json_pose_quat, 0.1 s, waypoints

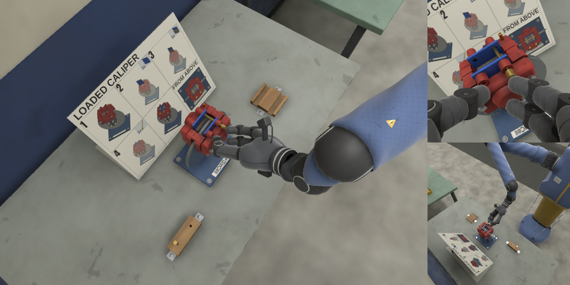R 824 -188 228, 79 1 -61, -30 -87 -40, 20, tips 0 -22 176, 15 21 178, -15 20 178. Base. Camera 636 44 926, 27 -27 -92, -73 -68 -1
{"arm": {"position": [0.824, -0.188, 0.228], "rotation": [0.120, -0.868, 0.229, -0.425], "gripper": 0.020, "thumb": [0.000, -0.022, 0.176], "index": [0.015, 0.021, 0.178], "middle": [-0.015, 0.020, 0.178]}, "base": [0.000, 0.000, 0.000]}

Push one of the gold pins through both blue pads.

{"arm": {"position": [0.829, -0.187, 0.228], "rotation": [0.120, -0.870, 0.225, -0.423], "gripper": 0.019, "thumb": [0.000, -0.021, 0.176], "middle": [-0.015, 0.021, 0.178]}}
